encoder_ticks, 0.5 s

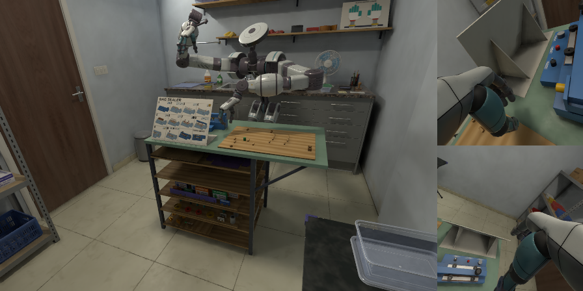R joints 128 48 -52 109 -102 112 -127, 649 -220 1369, -1 0 -100, 100 0 -1, 119, tips 21 -14 152, 30 130 154, 6 130 155. L joints 111 55 -91 119 55 -59 49, 700 137 919, 0 1 -100, -92 40 0, 35, tips 21 -30 153, 34 -85 154, 9 -86 154. Torso joints 422. Base. Camera 1874 995 1395, -71 -57 -41, -61 79 -4
3506,2599,1460,3294,891,3317,603,119,21,-14,152,30,130,154,6,130,155,3310,2671,1009,3396,2673,1376,2610,35,21,-30,153,34,-85,154,9,-86,154,422,0,0,2048

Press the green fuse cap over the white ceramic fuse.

3506,2599,1459,3293,891,3317,602,119,21,-14,152,30,130,154,6,130,155,3297,2771,1009,3348,2655,1385,2646,35,21,-30,153,34,-85,154,9,-86,154,422,0,0,2048
